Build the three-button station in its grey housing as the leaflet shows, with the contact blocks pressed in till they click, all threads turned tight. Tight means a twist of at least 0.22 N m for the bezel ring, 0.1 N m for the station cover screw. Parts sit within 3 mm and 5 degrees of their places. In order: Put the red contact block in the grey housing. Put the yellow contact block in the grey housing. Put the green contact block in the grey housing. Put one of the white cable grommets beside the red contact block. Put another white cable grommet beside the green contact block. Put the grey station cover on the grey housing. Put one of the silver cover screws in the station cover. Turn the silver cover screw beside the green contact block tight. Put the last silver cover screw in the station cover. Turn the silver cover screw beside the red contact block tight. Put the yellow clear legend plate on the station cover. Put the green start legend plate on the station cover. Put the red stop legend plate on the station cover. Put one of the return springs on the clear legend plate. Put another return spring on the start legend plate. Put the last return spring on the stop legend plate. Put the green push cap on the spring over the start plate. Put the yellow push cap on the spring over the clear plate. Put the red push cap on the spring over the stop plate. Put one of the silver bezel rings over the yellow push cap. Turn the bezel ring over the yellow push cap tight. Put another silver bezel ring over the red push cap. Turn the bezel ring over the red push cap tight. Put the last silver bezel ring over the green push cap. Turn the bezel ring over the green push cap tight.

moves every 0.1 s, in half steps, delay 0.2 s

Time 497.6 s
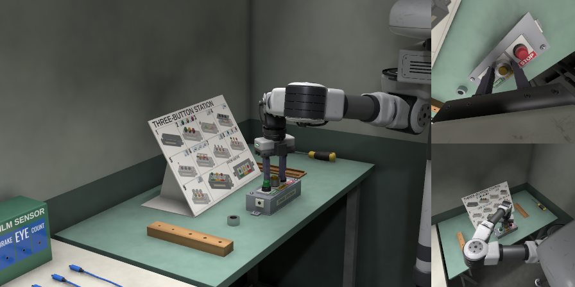C516 R546650674500600500580500560040e554572586

R500500500499372502500
R500500500500372500500
R500500500500372500500
R500500500500372500500
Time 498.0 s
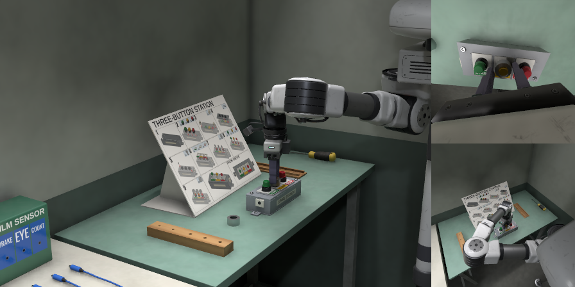C516 R546650674499600500503500600040e554569587

R500500500499374502500
R500500500498376499500e500486506
R500500500500390500500
R500500500500410500484
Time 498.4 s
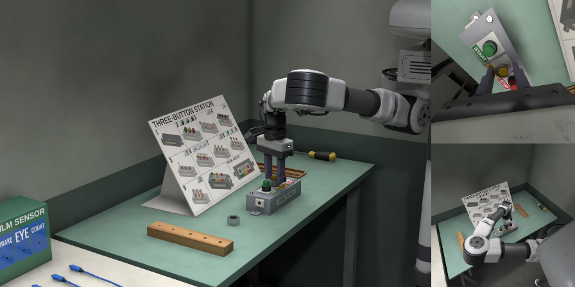C516 R546650674499600500424500565040e554565588

R500500500500446500500
hold
R500500500
hold
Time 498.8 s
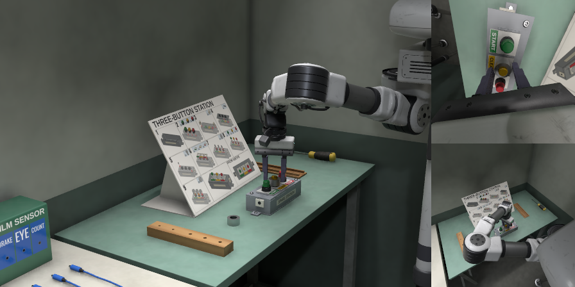C516 R546650674500600500402500518039e555563589

hold
R500500500500506500500
R500500500500532500500
R500500500500566500500
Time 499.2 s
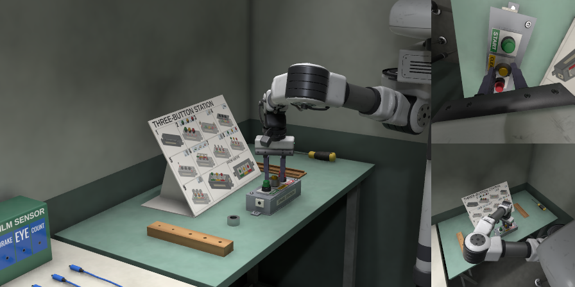C516 R546650674500600500402500518033e555563589

R500500500500598500500
R500500500500616500500
R500500500500626500500e496524492
R500500500501628498500
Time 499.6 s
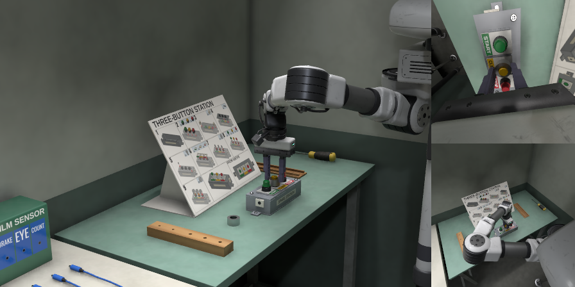C516 R546650674500600500423500564033e554566588

R500500500501628498500
R500500500501628498500
R500500500503628500500
R500500500503628500500
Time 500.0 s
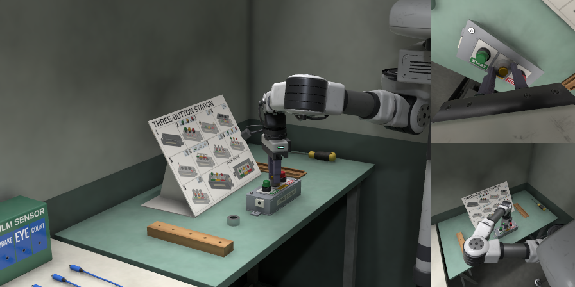C516 R546650674500600500501500600033e554570587

R500500500501628498500
R500500500501626498500
R500500500501626498500
R500500500501628498500e500522494
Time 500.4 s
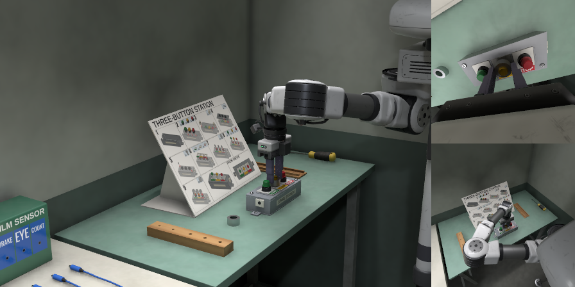C516 R546650674500600500579501562033e553572586

R500500500501628498500
R500500500500628497500
R500500500500628497500
R500500500500628497500
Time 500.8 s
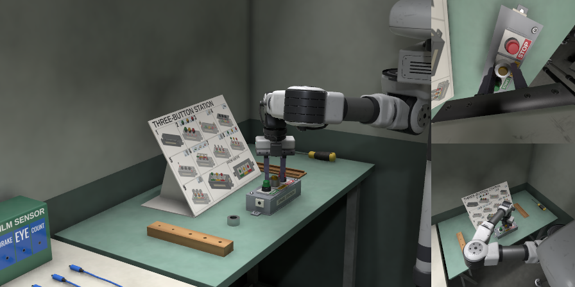C516 R546650674499600500597501477033e553576585

R500500500500628497500
R500500500500628500500
R500500500500628500500
R500500500500628500500
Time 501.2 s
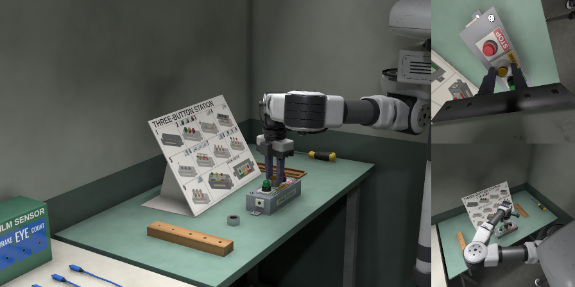C516 R546650674500600500543500410033e553578585

R500500500500628500500
R500500500500628500500
R500500500500628500500e498514499
R500500500501624498500
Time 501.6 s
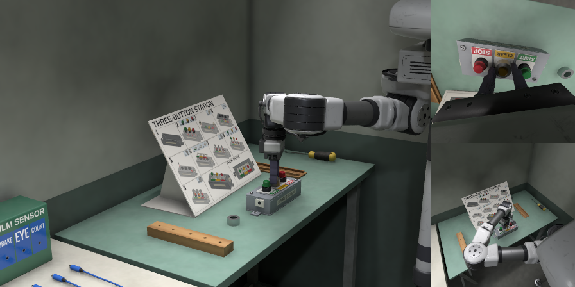C516 R546650674500600500457500410033e553579585

R500500500501610498500
R500500500501590498510
R500500500500554500506
R500500500500522500500
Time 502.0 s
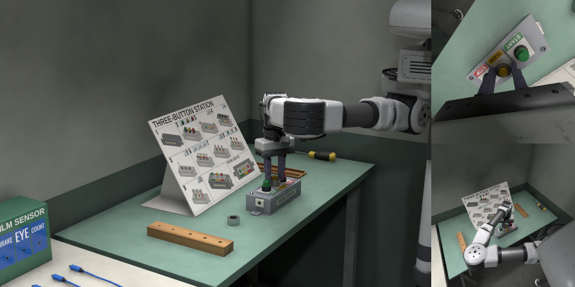C516 R546651674500600500405500470033e553581585

hold
hold
hold
hold
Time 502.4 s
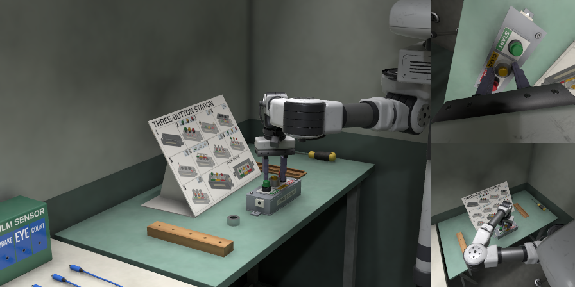C516 R546651674500600500401500486039e553581585

hold
R500500500500468500500
R500500500500432500500
R500500500500400500500
R500500500500384500500
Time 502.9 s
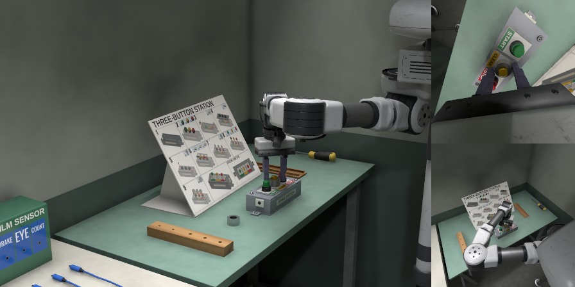C516 R546651674500600500406500465039e553581585

R500500500498374499500
R500500500498372499500e499500502
R500500500500372500500
R500500500499372502500
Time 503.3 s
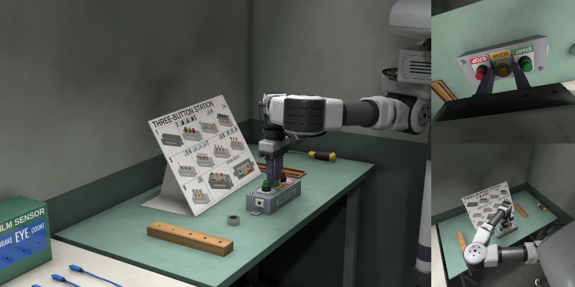C516 R546651674500600500465500407039e553579585

R500500500499372502500
R499500502500372500500
R500500500500372500500
R500500500500372500500
